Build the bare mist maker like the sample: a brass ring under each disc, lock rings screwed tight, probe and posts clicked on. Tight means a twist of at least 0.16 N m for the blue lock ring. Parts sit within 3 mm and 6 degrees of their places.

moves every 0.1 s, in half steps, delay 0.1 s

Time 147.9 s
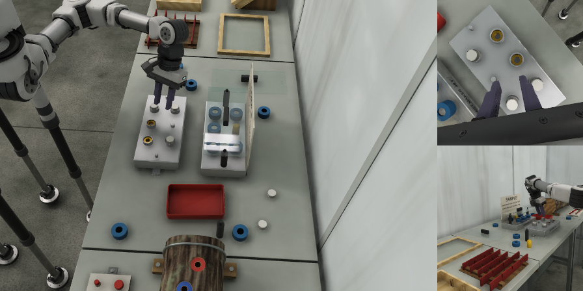C552 R468713458484594470413501549032e402673521

R574484432518500491500
R577482429520500489500
R579480428521500486500
R579480428523500486500
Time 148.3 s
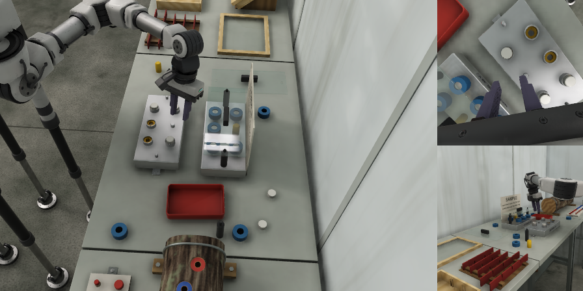C552 R483709444490598483413500549036e422665513

R579482428523500486500
R579480428521500486500
R579480428519500487500
R577480429517500487500
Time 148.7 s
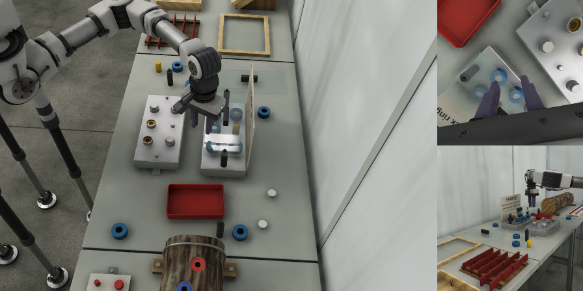C552 R500705428499600499413500549036e442655496

R576480427514500490500
R576480427509500494500
R578486427505500497500
R581498430
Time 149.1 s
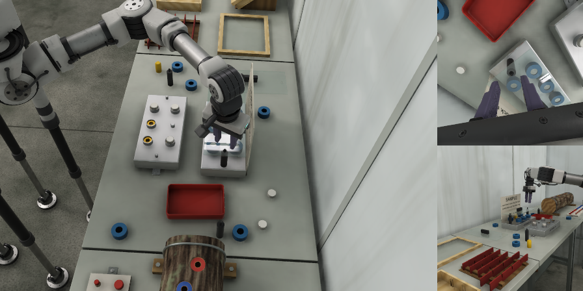C552 R517701412505599510413500549036e456649475

R581520438
R580544451
R575568469
R566584485
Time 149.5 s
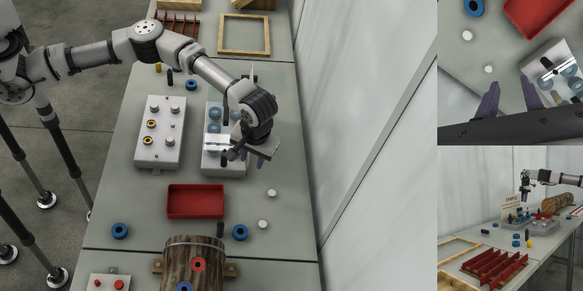C552 R534704399505599511413499549036e465652453

R557592498
R550590502
R538572505
R526548504
